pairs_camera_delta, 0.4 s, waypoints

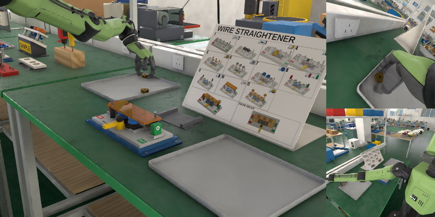R -78 -147 1529, -1 93 36, 83 21 -52, 42, tips 15 18 124, 24 75 126, 6 75 125, -10 40 66. Base. Camera 423, 1 -94 -35

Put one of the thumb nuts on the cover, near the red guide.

position x=+1 y=-1 z=+1 rotation rx=+0.1 ry=+0.1 rz=+0.0 grip=-1 thumb thumb_x=+0 thumb_y=+0 thumb_z=+0 index index_x=+0 index_y=+0 index_z=+0 middle middle_x=+0 middle_y=+0 middle_z=+0 ring ring_x=+0 ring_y=+0 ring_z=+0 | base forward=+0 left=+0 turn_left=+0.0
